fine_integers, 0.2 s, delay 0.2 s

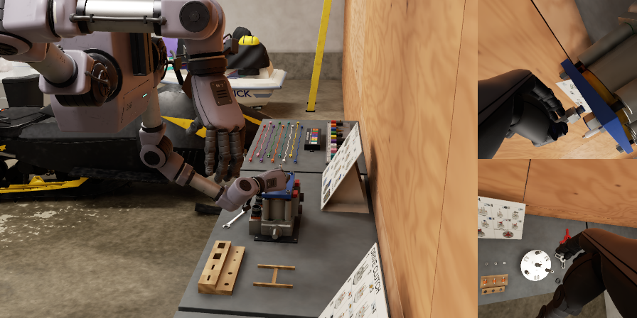R 377 -456 1452, -40 23 -89, 71 -54 -46, 96, tips 15 -12 123, 26 105 124, 5 106 125, -16 106 122, -40 102 103. L 402 515 1028, 0 100 -2, -100 0 0, 7, tips 15 -35 124, 21 -57 126, 5 -57 125, -12 -43 56, -28 -40 51. Base. Camera 574 -1330 1753, -16 93 -33, 99 16 -2
37663,-45600,145177,-24263,-12246,3605,9600,1505,-1208,12306,2592,10544,12443,500,10634,12532,-1610,10620,12174,-3973,10204,10318,40194,51459,102755,-12227,12289,12002,700,1482,-3528,12390,2132,-5727,12572,500,-5729,12503,-1175,-4257,5581,-2775,-4018,5101,0,0,0

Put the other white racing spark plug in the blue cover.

37659,-45599,145164,-24263,-12245,3605,9600,1499,-1201,12307,2592,10539,12445,500,10631,12533,-1610,10615,12175,-3972,10200,10320,40411,51901,102331,-12704,13927,11774,0,1636,-4835,11933,2036,-4970,12286,500,-5137,12210,-1157,-4223,5631,-2756,-4028,5103,1,0,0
